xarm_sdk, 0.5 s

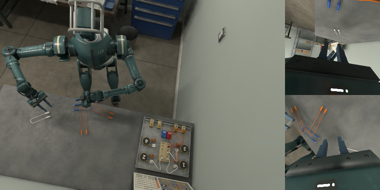R 438 -331 985, 38 38 -84, 71 -70 0, 33. L 404 -140 965, -6 -82 -57, 100 -7 0, 27. Base. Camera 916 133 2203, -39 16 -91, 12 98 12
right.set_servo_cartesian([438.2, -331.5, 984.8, -180.0, -32.8, 45.2])
right.set_gripper_position(254)
left.set_servo_cartesian([403.6, -139.8, 964.6, -179.9, 55.0, 86.1])
left.set_gripper_position(207)
base.move(0.0, 0.0, 0.0)

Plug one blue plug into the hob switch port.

right.set_servo_cartesian([438.2, -331.4, 984.8, -180.0, -32.7, 45.2])
left.set_servo_cartesian([401.7, -155.2, 924.8, -179.9, 55.0, 86.6])
